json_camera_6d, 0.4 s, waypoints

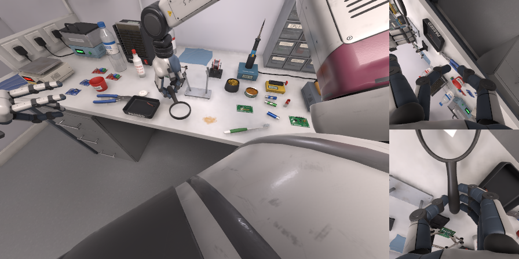R -99 -163 544, 0 57 82, -91 33 -24, 19, tips 0 -19 144, 23 16 146, 0 17 146, -23 17 146. L -445 -58 420, 53 -5 85, -72 50 48, 11, tips 0 15 145, 23 -102 129, 0 -14 147, -23 -102 129. Camera 422, 0 -57 -82
{"right": {"position": [-0.099, -0.163, 0.544], "rotation": [0.408, 0.750, -0.521, -0.913, 0.333, -0.236], "gripper": 0.019, "thumb": [0.000, -0.019, 0.144], "index": [0.023, 0.016, 0.146], "middle": [0.000, 0.017, 0.146], "ring": [-0.023, 0.017, 0.146]}, "left": {"position": [-0.445, -0.058, 0.420], "rotation": [0.447, 0.864, -0.233, -0.721, 0.502, 0.478], "gripper": 0.011, "thumb": [0.000, 0.015, 0.145], "index": [0.023, -0.102, 0.129], "middle": [0.000, -0.014, 0.147], "ring": [-0.023, -0.102, 0.129]}}

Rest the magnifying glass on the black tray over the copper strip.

{"right": {"position": [-0.135, -0.142, 0.528], "rotation": [0.798, 0.494, -0.344, -0.602, 0.652, -0.461], "gripper": 0.005, "thumb": [0.000, 0.002, 0.135], "index": [0.023, 0.005, 0.142], "middle": [0.000, 0.005, 0.143], "ring": [-0.023, 0.004, 0.141]}, "left": {"position": [-0.445, -0.058, 0.420], "rotation": [0.447, 0.864, -0.232, -0.721, 0.502, 0.478], "gripper": 0.011, "thumb": [0.000, 0.016, 0.145], "index": [0.023, -0.102, 0.130], "middle": [0.000, -0.013, 0.147], "ring": [-0.023, -0.102, 0.130]}}
